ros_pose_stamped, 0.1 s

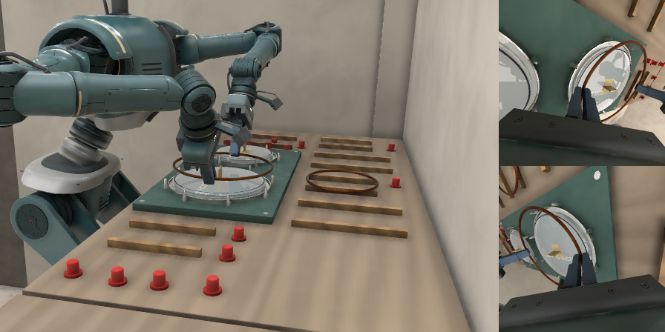R 309 -224 73, 0 53 -85, 0 -85 -53, 5. L 309 -4 72, 0 -52 -85, 0 -85 52, 5. Base. Camera 572 -1173 372, -18 94 -27, 98 20 3
right_pose: {position: {x: 0.3089, y: -0.2236, z: 0.0734}, orientation: {x: -0.962, y: -0.001, z: 0.001, w: 0.274}}
right_gripper: {position: 0.0051}
left_pose: {position: {x: 0.3090, y: -0.0043, z: 0.0719}, orientation: {x: 0.963, y: 0.001, z: 0.001, w: 0.270}}
left_gripper: {position: 0.0051}
base: {forward: 0.0000, left: 0.0000, turn_left: 0.000}

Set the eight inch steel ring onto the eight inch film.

right_pose: {position: {x: 0.3096, y: -0.2225, z: 0.0741}, orientation: {x: -0.961, y: 0.003, z: -0.001, w: 0.277}}
right_gripper: {position: 0.0000}
left_pose: {position: {x: 0.3094, y: -0.0038, z: 0.0724}, orientation: {x: 0.963, y: -0.004, z: 0.002, w: 0.271}}
left_gripper: {position: 0.0000}
base: {forward: -0.0112, left: 0.0011, turn_left: 0.001}
